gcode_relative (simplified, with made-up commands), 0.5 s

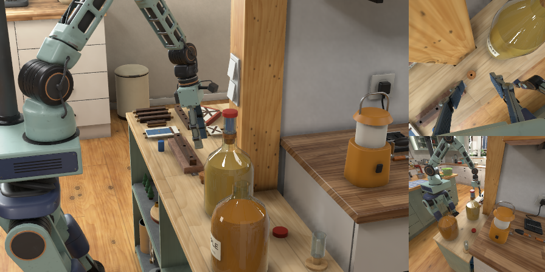R 491 187 177, 18 -9 -98, -41 -91 1, 74. Base. Camera 38 -1557 946, 24 89 -39, 97 -26 0

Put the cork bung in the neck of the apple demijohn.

G91 G1 X9.8 Y21.5 Z-83.5 A-0.6 B-2.7 C-5.3 S73.5
